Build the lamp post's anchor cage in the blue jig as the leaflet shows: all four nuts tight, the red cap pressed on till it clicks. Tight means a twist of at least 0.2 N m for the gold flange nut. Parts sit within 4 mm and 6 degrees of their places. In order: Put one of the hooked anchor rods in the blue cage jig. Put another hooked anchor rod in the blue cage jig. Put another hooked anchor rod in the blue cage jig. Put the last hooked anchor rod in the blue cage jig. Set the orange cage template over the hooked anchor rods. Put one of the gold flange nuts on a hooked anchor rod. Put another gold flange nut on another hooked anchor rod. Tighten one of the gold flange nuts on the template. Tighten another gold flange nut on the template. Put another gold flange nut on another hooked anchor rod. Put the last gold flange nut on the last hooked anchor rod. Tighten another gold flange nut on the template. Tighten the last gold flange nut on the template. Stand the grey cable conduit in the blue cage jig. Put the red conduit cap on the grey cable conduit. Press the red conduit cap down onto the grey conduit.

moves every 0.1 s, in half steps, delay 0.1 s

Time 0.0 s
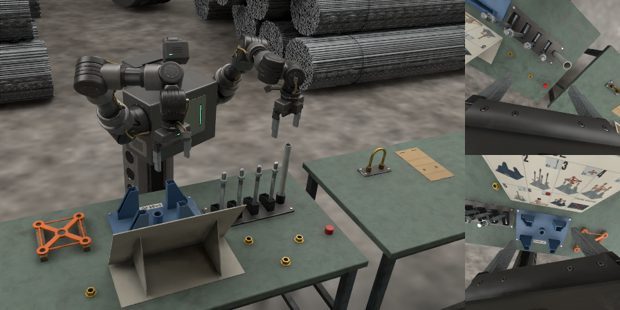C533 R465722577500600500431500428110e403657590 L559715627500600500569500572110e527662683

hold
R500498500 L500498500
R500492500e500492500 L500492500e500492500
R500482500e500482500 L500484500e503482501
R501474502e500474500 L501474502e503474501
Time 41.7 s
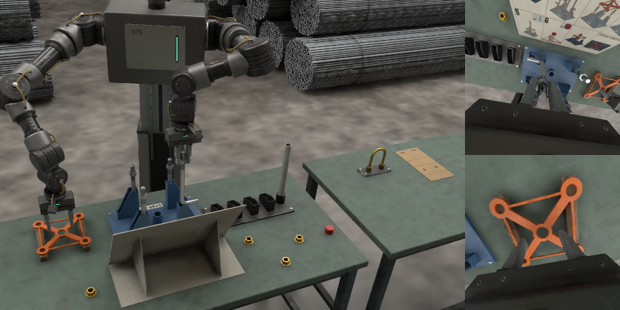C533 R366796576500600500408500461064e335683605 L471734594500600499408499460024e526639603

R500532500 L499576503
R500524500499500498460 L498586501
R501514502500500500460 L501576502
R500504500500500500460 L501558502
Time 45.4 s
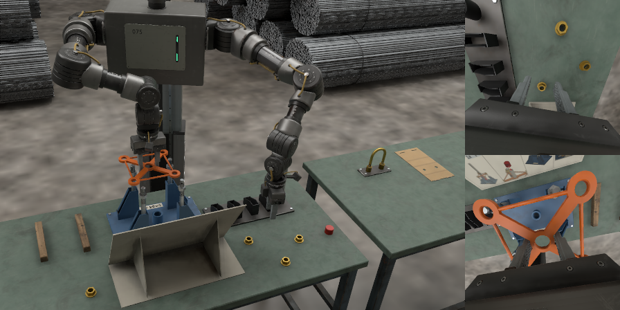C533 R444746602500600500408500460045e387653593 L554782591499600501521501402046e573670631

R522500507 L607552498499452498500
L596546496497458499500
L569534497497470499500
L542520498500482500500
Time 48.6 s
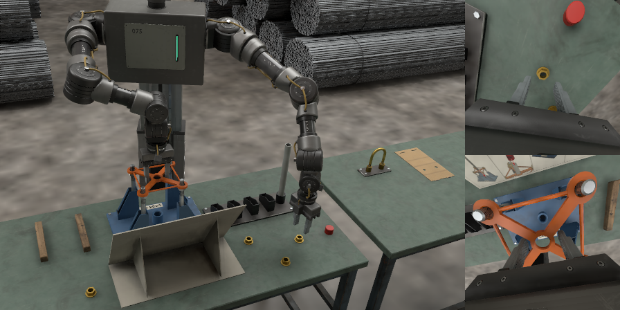C533 R448759603500600500408500461060e394665595 L580795590500600500558500419046e572682635

R489458500 L499522498500460500500
R470442498500498500500e469452490 L499534498499438498500
R439442494e442436486 L499538498499438498500
R404454492500498500500e411440489 L500534500500458500500
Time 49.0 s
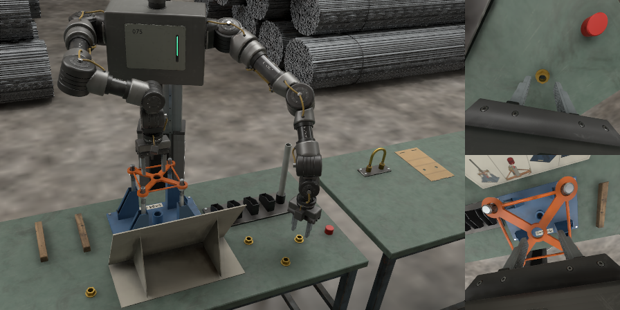C533 R444749603500600500408500460060e390659594 L580801590500600500583500444046e569688634

R382466491500498500500e390456494 L498528501500478500500
R376470491502496499500 L498522501
R376470491 L498516501500500500460
R378470490501498502500 L500506500500502500460
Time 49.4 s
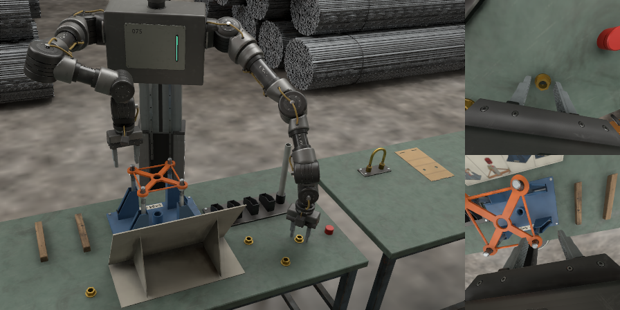C533 R419741601501600500409501458060e368648593 L580807590500600501590500456046e564694633

R380470490501496502500 L500502500498500501460
R382470491e381466540 L502500499497500499465
R382470491501498502500e394446548
R387472493501498502500e402452554 L498500501500500500500
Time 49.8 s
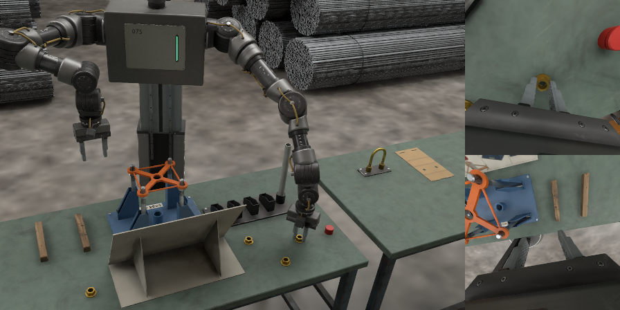C533 R393734598500600500410500456060e340642599 L580807590500600500590500456023e564695633

R409476494
R437484495
R466490495500498500500 L502500499
R489496498
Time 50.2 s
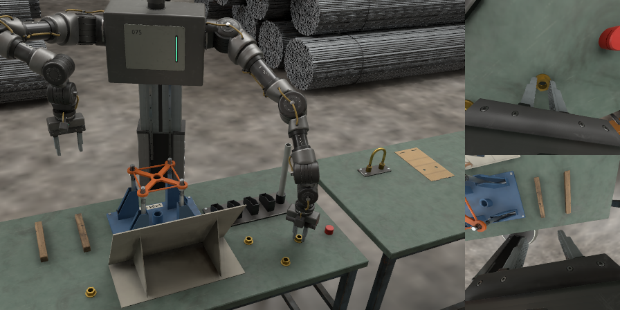C533 R375730597500600500411500455060e323636609 L580807590500600500590500456023e564695633

hold
hold
hold
hold
hold
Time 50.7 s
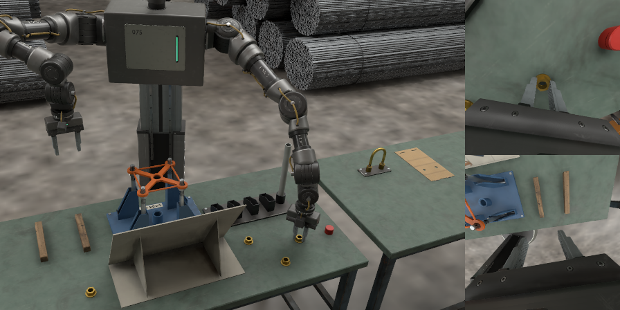C533 R375730597500600500411500454060e321636610 L580807590500600500590500456023e564695633

R500502500
hold
hold
hold
L500482500
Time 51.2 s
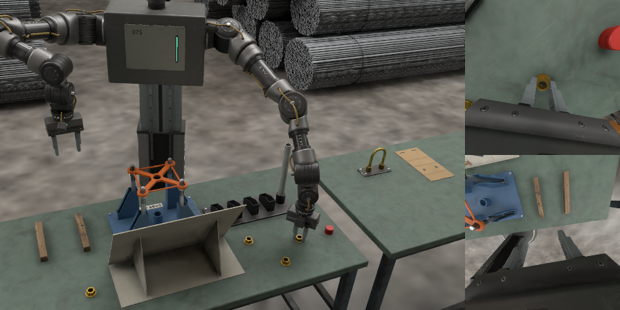C533 R375730597500600500411500454060e321636610 L580807590500600500590500456023e564695633

L494462500500502500500
L466442499e539444509
L431430497500504500500
L407428495500506500500
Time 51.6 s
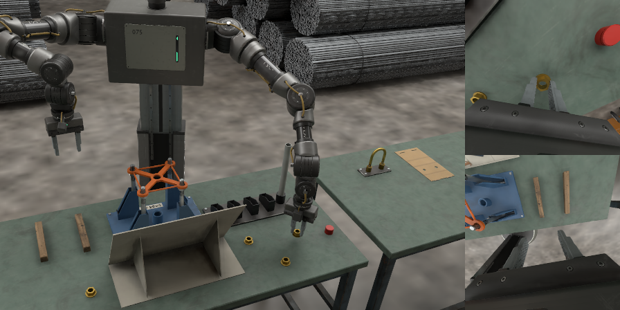C533 R375730597500600500411500454060e321636610 L575798590500600499589499455023e570688635

L392434496503506501500
L387436491503506501500
L385438492501506502500e485472469
L387440493501506502500
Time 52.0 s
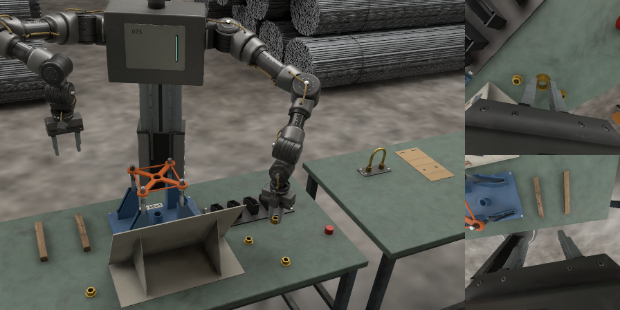C533 R375730597500600500411500454060e321636610 L552783588500600499587499451023e573679634

L385438494502506499500
L385438494502506499500
L385436492501506502500
L385436494501506502500e445470445
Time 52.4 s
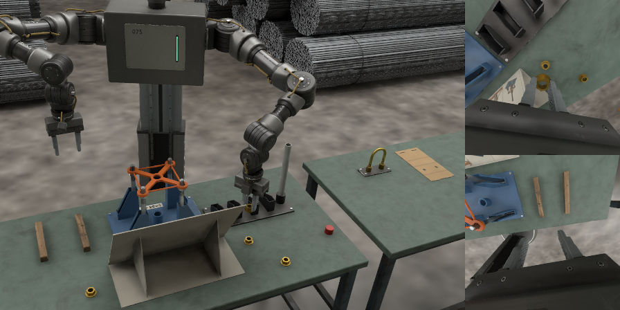C533 R375730597500600500411500454060e321636610 L527770587500600500585500447023e567674626

L387438493502506499500e434454439
L385440492502506499500e422440436
L383442493500506500500e413440440
L384446495500506500500e407442446
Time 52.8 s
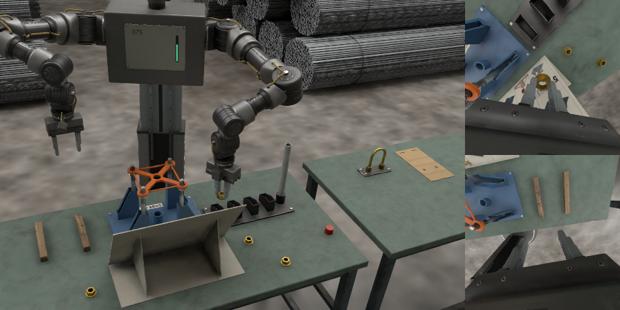C533 R375730597500600500411500454060e321636610 L503757585500600500583500444023e553665613

L382452495501506502500e402454452
Re498500501 L377458493501506502500e390454460
L376466491500506500500e385460464
L377476493500506500500e383478476
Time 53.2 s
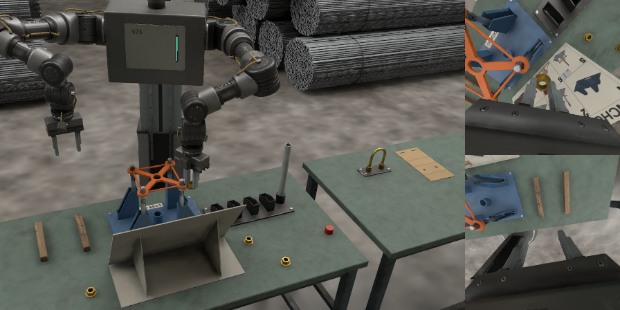C533 R375730597500600500411500454060e321636610 L476747583500600500580500440023e531654603

L370480493501506502500e383488482
L377486495500504500500e386496489
L387490493498504501500e387484500
L416496496498504501500e415482505
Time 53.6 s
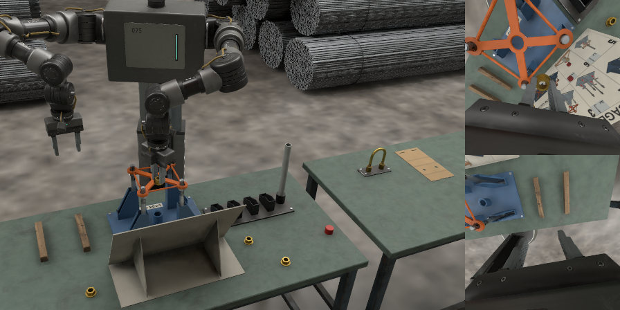C533 R375730597500600500411500454060e321636610 L449743582500600501578500437023e505650599

L448494497
L478498499
L496498499
hold
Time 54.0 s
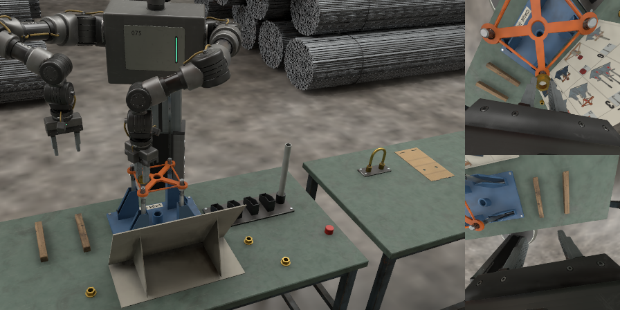C533 R374730597500600500411500454060e321636610 L439743581500600500577500436023e492648600

hold
L500514500
L497528499502502499500
L497532499
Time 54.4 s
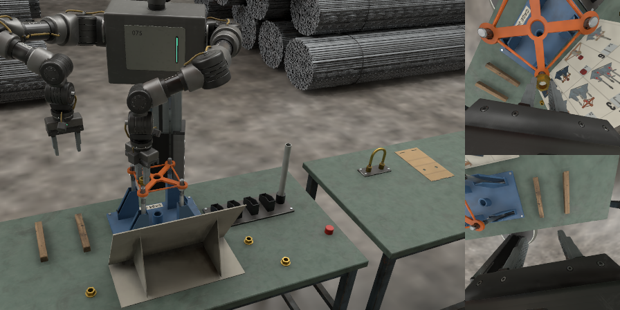C533 R375730597500600500411500454060e321636610 L439745581500600500577500436023e492649600

L500528500
L503524501
L502520499
hold
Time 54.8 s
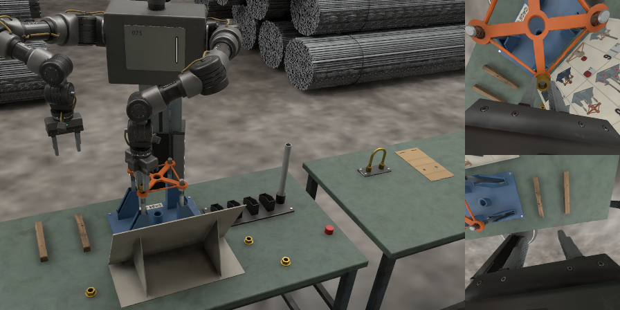C533 R375730597500600500411500454060e321636610 L439751581500600501576500435023e490654600

L501504502
hold
hold
L500504500500542500500
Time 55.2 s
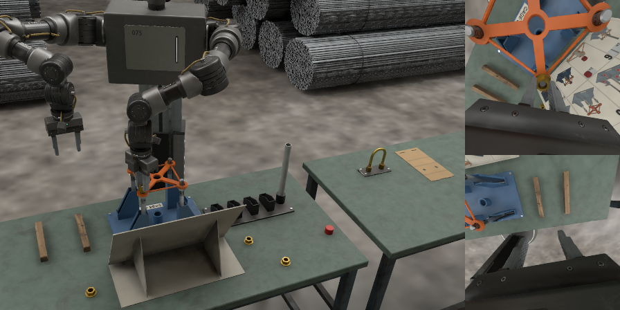C533 R375730597500600500411500454060e321636610 L439751581500600500576500435023e490655600

L500502500500584500500e488476502
L501502502500592500500
L501502502500582500500
L501500502500566500500
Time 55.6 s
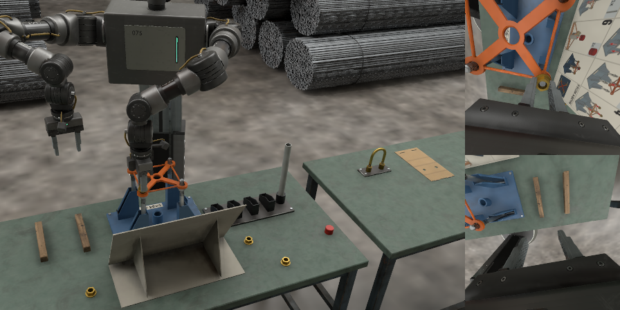C533 R375730597500600500411500454060e321636610 L439751581500600500532500405023e489651600

L503500501500548500521
L502500499500526500500
L502500499502510499500
hold
